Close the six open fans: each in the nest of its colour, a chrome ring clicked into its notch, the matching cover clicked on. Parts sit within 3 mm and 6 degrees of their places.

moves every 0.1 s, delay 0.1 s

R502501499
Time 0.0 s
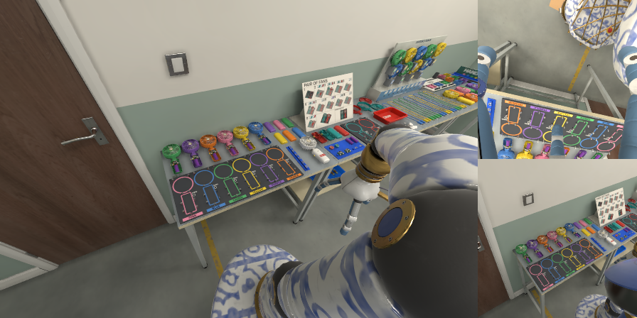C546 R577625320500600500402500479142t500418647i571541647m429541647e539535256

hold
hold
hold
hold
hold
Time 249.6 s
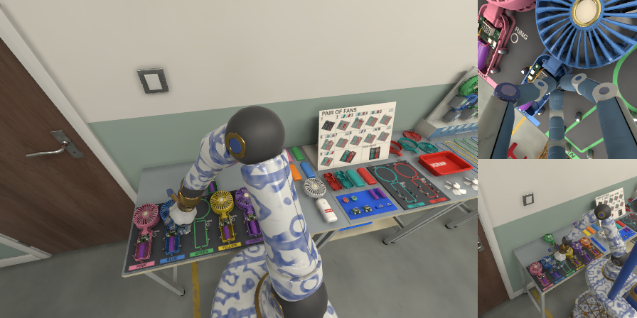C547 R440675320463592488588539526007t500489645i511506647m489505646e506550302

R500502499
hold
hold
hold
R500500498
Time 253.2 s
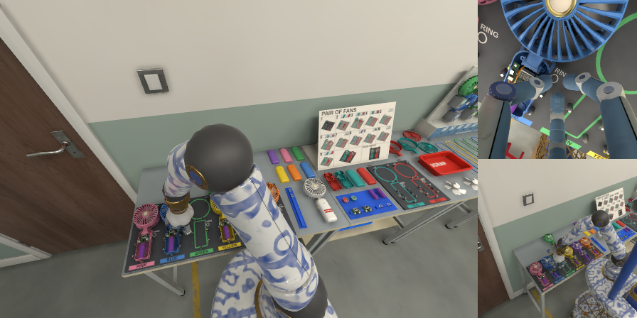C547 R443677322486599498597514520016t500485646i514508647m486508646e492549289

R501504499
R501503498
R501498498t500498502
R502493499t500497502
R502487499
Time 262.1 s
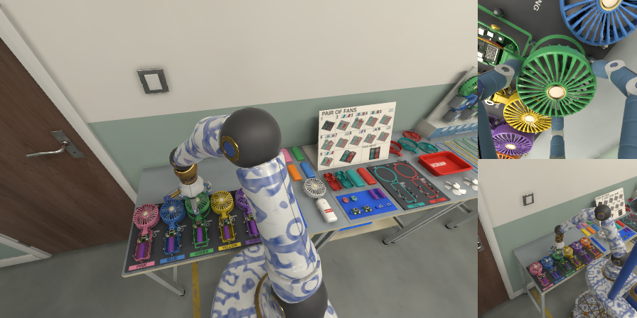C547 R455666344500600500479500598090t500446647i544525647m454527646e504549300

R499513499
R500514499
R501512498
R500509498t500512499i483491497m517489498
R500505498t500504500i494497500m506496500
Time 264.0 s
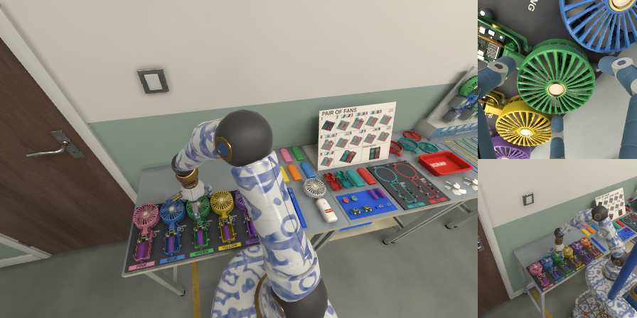C547 R455672344500600500479500598104t500440647i552530647m448530647e501552302

R526477504t500499500i501501500m499501500
R540484507
R549493508
R553499509
R554500510
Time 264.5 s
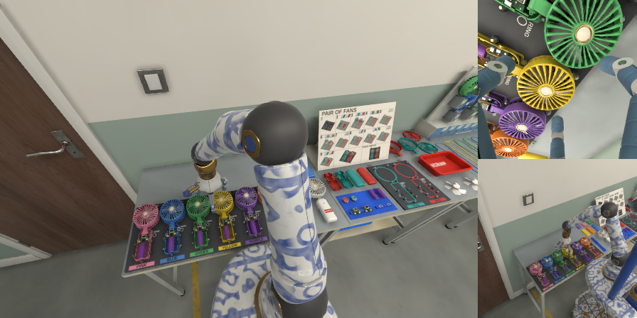C547 R473664348499600501479499598106t500439647i553531647m447531647e512545297

R553500509
R554500509
R553501509
R552501509499501499500
R552500509
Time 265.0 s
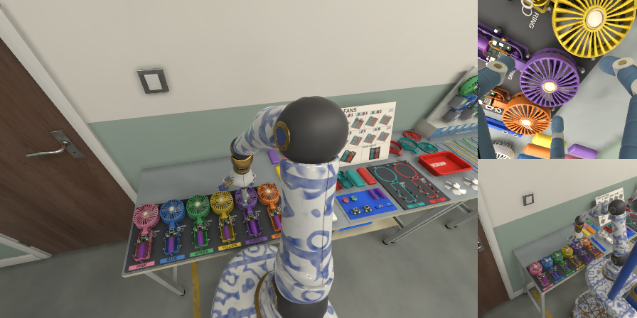C547 R502664354499600500479499598106t500439647i553531647m447531647e524543295

R553500509
R549501508
R544503507
R531506505
R518507502
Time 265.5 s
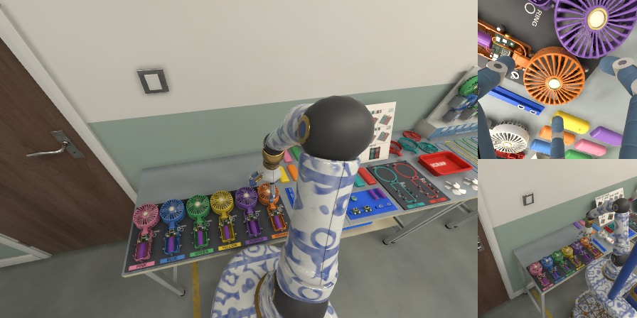C547 R528664359499600500480500598106t500439647i553531647m447531647e533543297

R507505500
hold
hold
hold
hold
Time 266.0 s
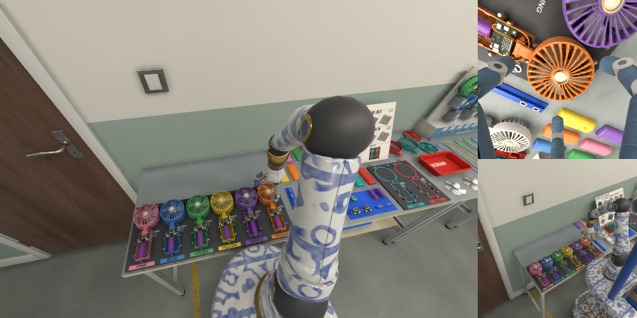C547 R531666360500600500480500598106t500439647i553531647m447531647e535544299

hold
hold
R500500498
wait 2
R500505501
R500509504500499500500
R500513504
R501514502501499500500
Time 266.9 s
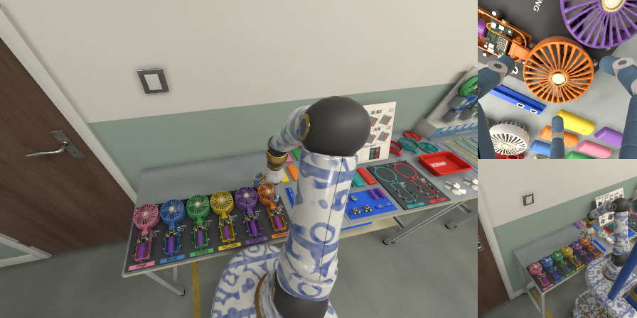C547 R530669361500600500479500598106t500439647i553531647m447531647e535545300

R501513501
R500510499
R500505499
hold
hold
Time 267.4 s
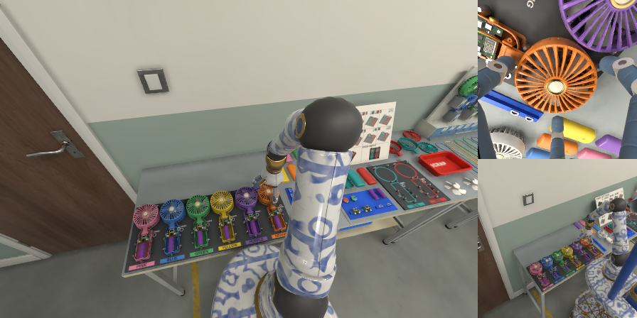C547 R531674362500600500479500598106t500439647i553531647m447531647e535547305

Rt500504500i498499500m502498500
Rt500506500i497498500m504497500
hold
Ri496498500m505498500
R500501499t500497500i496498500m505498500
Ri496498500m505498500
Ri496497500m504497500
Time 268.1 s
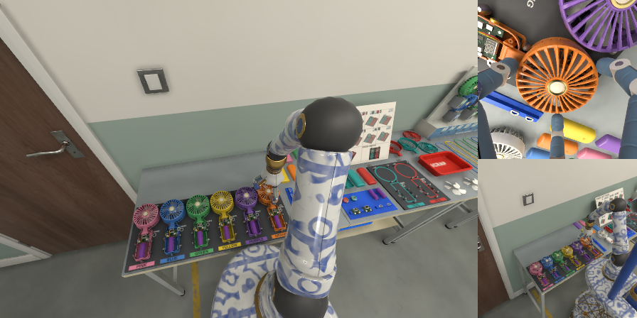C547 R530674362500600500479500598097t500442647i549529647m453528647e535547305

Ri501500500m504497500
Rm504497500
Rm504497500
Rt500507500i495497500m504497500
Rt500514500i485491499m512493499
